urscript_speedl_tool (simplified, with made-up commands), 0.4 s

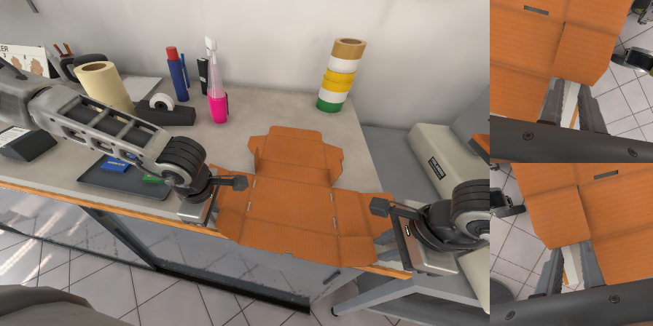R 295 414 148, -4 99 13, 22 -12 97, 22. L -79 415 230, 9 99 10, -20 12 -97, 19. Base. Head 14 46. Camera 461, 0 72 70, 100 0 0

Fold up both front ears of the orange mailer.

right: speedl(in_tool([0.142, 0.007, -0.021, 0.28, 0.35, 0.04]), a=5)
right: rq_move(205)
left: speedl(in_tool([0.142, -0.003, -0.019, -0.28, 0.36, -0.01]), a=5)
left: rq_move(211)
set_base([0.000, 0.000, 0.000])
set_head([0.00, 0.00])
